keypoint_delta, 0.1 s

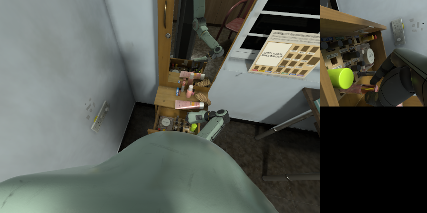R 225 882 429, -10 82 56, -99 -2 -16, 8, tips 19 37 148, 21 74 150, 8 54 76, -14 51 67. Base. Camera 1005, 0 86 51, 100 0 0

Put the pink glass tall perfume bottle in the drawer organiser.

R500503500492500499508500501t501512497i502487496m500499501r500500500 B500500500
